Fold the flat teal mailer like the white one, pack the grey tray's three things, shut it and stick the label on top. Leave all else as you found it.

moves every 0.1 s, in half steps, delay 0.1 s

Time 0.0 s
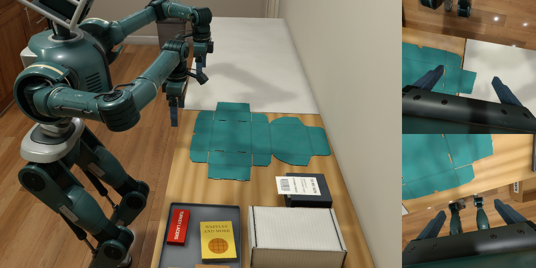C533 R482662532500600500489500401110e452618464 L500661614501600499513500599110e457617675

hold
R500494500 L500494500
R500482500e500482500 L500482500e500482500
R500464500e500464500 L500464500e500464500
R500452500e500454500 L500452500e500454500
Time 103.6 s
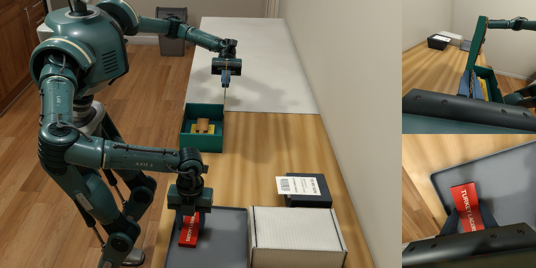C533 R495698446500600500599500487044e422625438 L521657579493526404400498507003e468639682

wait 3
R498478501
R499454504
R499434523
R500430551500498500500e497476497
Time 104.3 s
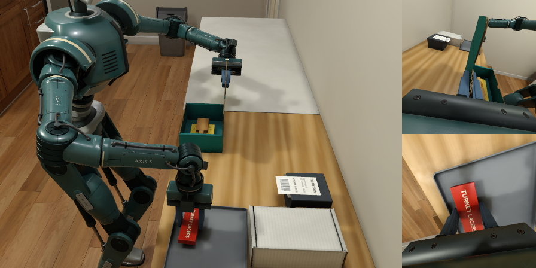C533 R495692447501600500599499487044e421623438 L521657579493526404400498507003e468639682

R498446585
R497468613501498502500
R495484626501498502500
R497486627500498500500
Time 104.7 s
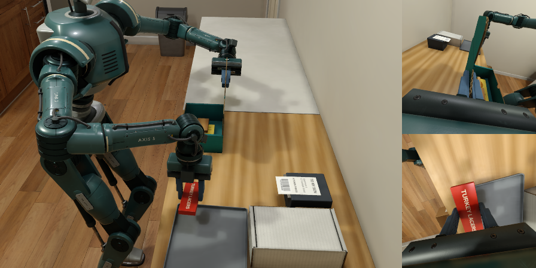C533 R494682463500600499599499488044e423621438 L521657579493526404400498507003e468639682

R497488627500496500500
R497488627e563504526
R496488628503498501500e573504535
R497488627503498501500e577504542
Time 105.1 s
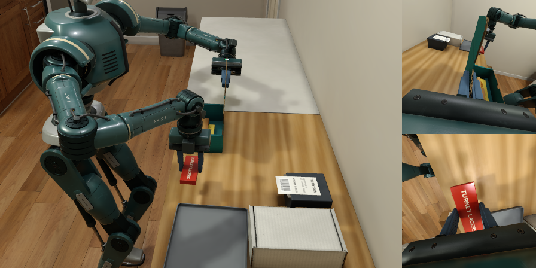C533 R493680489501600499600499490044e434623443 L521657579493526404400498507003e468639682

R501490626e583506553
R506492628500498500500e586508562
R512496627500498500500e588508576
R518498627e586506588
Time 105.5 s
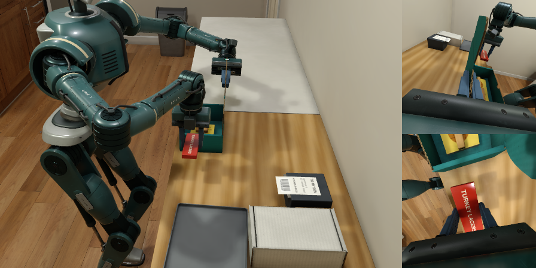C533 R493677516500600499600499491044e452624454 L521657579493526404400498507003e468639682

R520500626e577508593
R520500624502498499500e568504600
R520500618
R518500606500498500500
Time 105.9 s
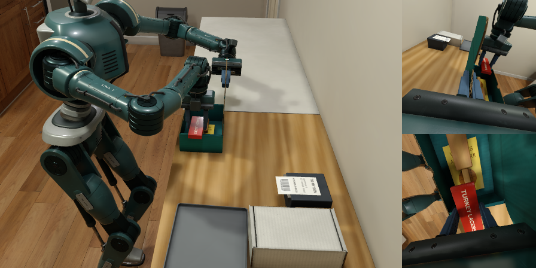C533 R497677543500600499600500492044e469625474 L521657579493526404400498507003e468639682

R514500586
R510500564
R507500534
hold
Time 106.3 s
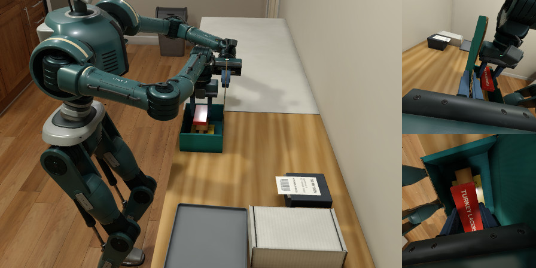C533 R500677563500600499600500493044e476626492 L521657579493526404400498507003e468639682

hold
hold
hold
R500522500
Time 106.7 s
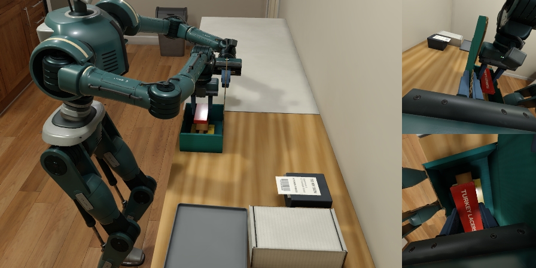C533 R500677563500600499600500493044e476626492 L521657579493526404400498507003e468639682

R500544500
R500558500
R500558500
R500548500
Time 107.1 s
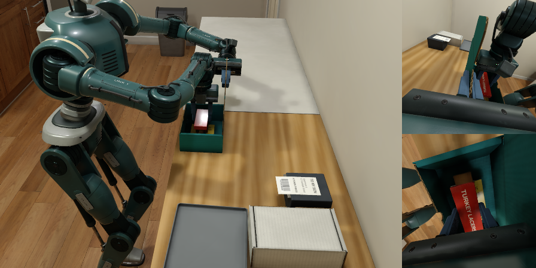C533 R501685563500600499600500493044e476630492 L521657579493526404400498507003e468639682

R500534500500500500513
R500518500
hold
hold
